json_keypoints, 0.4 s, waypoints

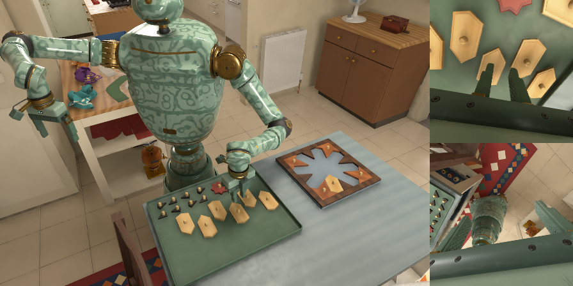R 424 -249 1121, 1 0 -100, 0 -100 0, 110. L 337 333 867, 0 0 -100, -73 68 1, 27. Base. Camera 998 463 1670, -74 -23 -63, -26 96 -5
{"right": {"points": [423.4, -248.2, 1240.6, 424.0, -183.7, 1120.3, 424.1, -313.7, 1120.9]}, "left": {"points": [337.2, 332.4, 986.6, 319.6, 348.8, 866.7, 354.0, 316.9, 866.5]}, "base": [0.0, 0.0, 0.000]}

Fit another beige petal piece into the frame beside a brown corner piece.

{"right": {"points": [423.5, -248.4, 1240.2, 423.8, -183.7, 1120.0, 423.9, -313.7, 1120.3]}, "left": {"points": [371.1, 266.0, 974.9, 353.9, 281.4, 854.8, 388.4, 249.5, 854.9]}, "base": [-0.1, 0.0, 0.000]}
